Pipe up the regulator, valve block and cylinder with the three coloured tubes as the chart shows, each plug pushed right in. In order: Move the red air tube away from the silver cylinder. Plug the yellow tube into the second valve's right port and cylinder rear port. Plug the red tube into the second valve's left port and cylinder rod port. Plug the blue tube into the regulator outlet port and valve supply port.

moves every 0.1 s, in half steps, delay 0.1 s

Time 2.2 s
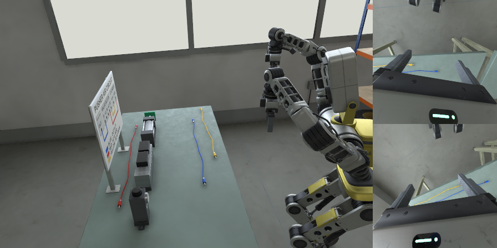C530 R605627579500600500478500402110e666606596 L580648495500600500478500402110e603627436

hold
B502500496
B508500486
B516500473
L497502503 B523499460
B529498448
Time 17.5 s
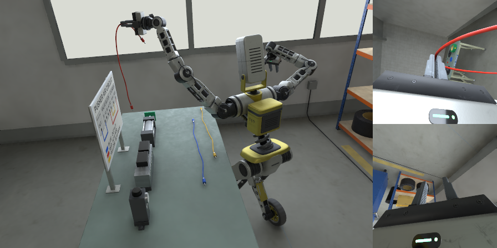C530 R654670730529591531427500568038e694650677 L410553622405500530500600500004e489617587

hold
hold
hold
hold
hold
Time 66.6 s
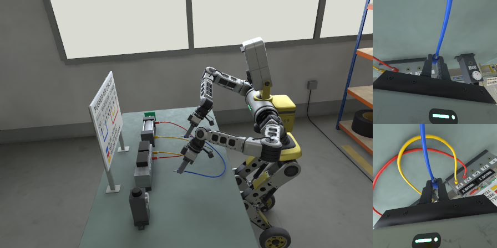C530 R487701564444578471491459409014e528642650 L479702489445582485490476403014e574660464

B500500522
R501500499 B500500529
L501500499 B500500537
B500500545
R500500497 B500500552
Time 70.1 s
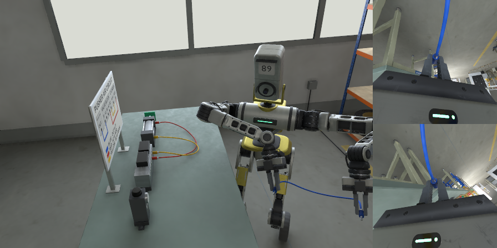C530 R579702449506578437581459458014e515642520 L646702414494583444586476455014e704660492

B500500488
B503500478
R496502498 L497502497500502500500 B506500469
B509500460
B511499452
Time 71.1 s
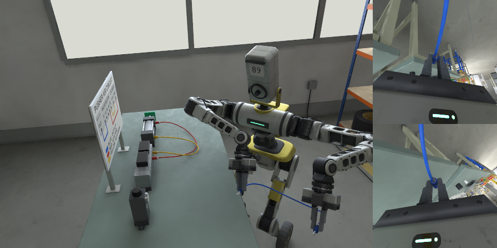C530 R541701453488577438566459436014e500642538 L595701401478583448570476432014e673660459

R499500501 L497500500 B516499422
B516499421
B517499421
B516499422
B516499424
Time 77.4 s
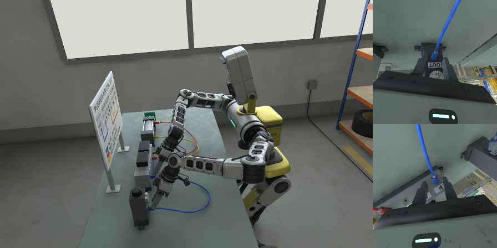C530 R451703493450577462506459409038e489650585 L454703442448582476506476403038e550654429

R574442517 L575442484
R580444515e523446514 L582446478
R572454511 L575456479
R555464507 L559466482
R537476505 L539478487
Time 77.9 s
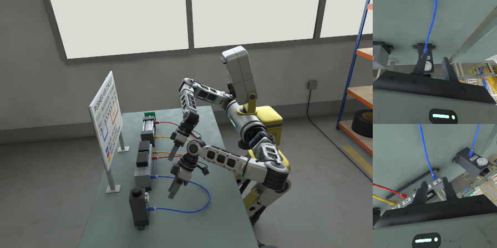C530 R471688498450577461506459409038e494636590 L474688439448582476506476403038e567658424

R522486504 L522486491
R511494501 L510494496
L504498499
hold
R500500500
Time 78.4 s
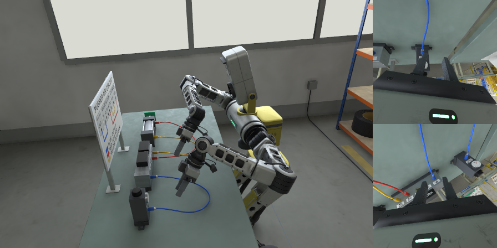C530 R476684499450578462506459409038e495633591 L480684437449582476506476403038e572661423

hold
hold
hold
hold
hold
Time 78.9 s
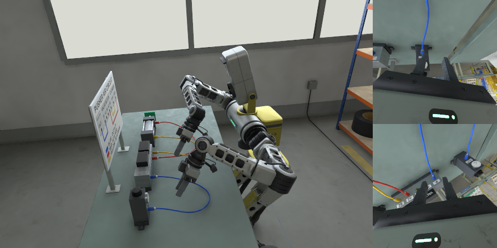C530 R476684499450578462506459409038e495633591 L480684437449582476506476403038e572661423

hold
hold
hold
hold
hold
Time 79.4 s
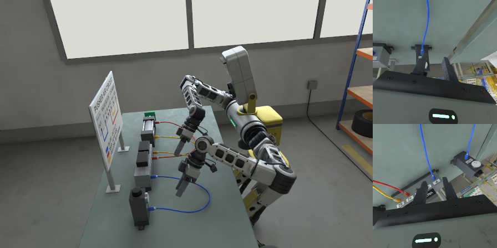C530 R476684499450578462506459409038e495633591 L480684437449582476506476403038e572661423

done
